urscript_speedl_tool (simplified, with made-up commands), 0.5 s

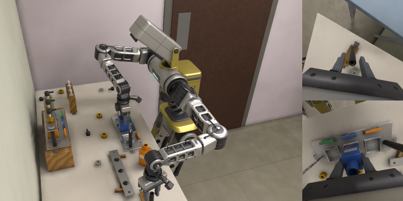R -118 1042 1347, -1 100 0, 33 0 -94, 48. L 39 1037 826, 0 100 0, -82 0 -57, 42. Base. Camera 1983, 2 56 83, 100 -3 0

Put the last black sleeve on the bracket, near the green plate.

right: speedl(in_tool([0.000, 0.000, 0.001, 0.00, 0.00, 0.00]), a=5)
right: rq_move(156)
left: speedl(in_tool([0.000, 0.000, 0.002, 0.00, 0.00, 0.00]), a=5)
left: rq_move(222)
set_base([0.000, 0.000, 0.000])
